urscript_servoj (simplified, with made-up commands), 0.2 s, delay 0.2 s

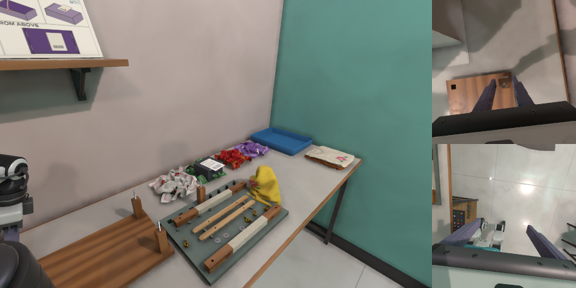R joints 135 32 -106 93 -52 98 -121, 416 -145 416, 0 0 -100, 0 -100 0, 128. L joints 94 131 -104 78 -101 87 129, -40 735 107, -25 0 -97, 0 100 0, 44. Torso joints 390. Base. Head 49 24. Camera 131 69 613, 60 69 -41, 75 -66 0
right: servoj([2.3509, 0.5581, -1.8453, 1.6278, -0.9148, 1.7036, -2.1204])
right: rq_move(0)
left: servoj([1.6345, 2.2816, -1.8175, 1.3546, -1.7704, 1.5217, 2.2476])
left: rq_move(167)
set_torso([0.390])
set_base([0.000, 0.000, 0.0000])
set_head([0.8492, 0.4212])

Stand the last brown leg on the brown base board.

left: servoj([1.5728, 2.2848, -1.6697, 1.4415, -1.7539, 1.6233, 2.1168])
left: rq_move(173)
